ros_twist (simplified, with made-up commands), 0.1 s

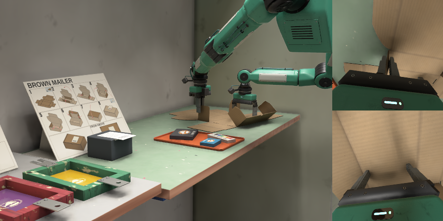R 600 -198 15, 0 -1 -100, 99 11 0, 108. L 732 -19 54, 0 0 -100, 10 -100 0, 10. Base. Camera -834 1398 418, 78 -60 -17, -61 -79 0

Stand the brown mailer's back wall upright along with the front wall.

right_twist: {linear: {x: 0.000, y: 0.000, z: 0.000}, angular: {x: 0.00, y: 0.00, z: 0.00}}
right_gripper: {position: 0.108}
left_twist: {linear: {x: -0.001, y: 0.001, z: -0.004}, angular: {x: -0.03, y: 0.03, z: 0.00}}
left_gripper: {position: 0.006}
cmd_vel: {linear: {x: 0.000, y: 0.000}, angular: {z: 0.00}}
